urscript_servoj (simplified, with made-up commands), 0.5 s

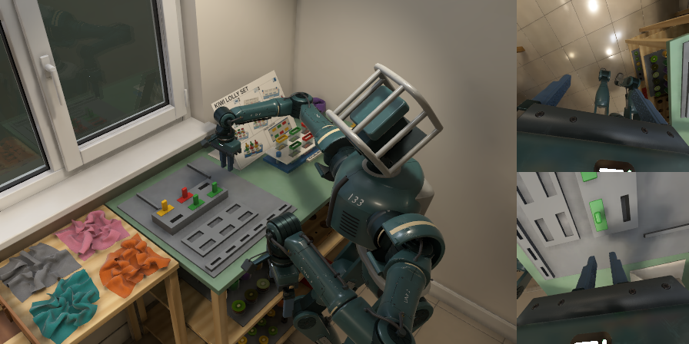R joints 85 89 -81 103 -89 94 -20, 370 -483 138, 0 0 -100, 57 -82 0, 24. L joints 105 54 -81 120 109 -104 69, 362 206 249, 0 0 -100, 0 -100 0, 110. Torso joints 370. Base. Camera 584 872 1136, -19 -78 -60, -97 24 0
right: servoj([1.4882, 1.5519, -1.4204, 1.8052, -1.5542, 1.6415, -0.3548])
right: rq_move(199)
left: servoj([1.8364, 0.9461, -1.4132, 2.0940, 1.8988, -1.8097, 1.2010])
left: rq_move(0)
set_torso([0.370])
set_base([0.000, 0.000, 0.0000])

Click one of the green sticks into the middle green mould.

right: servoj([1.4467, 1.3599, -1.4209, 1.6744, -1.5883, 1.5937, -0.3044])
set_base([0.000, 0.000, 0.0002])
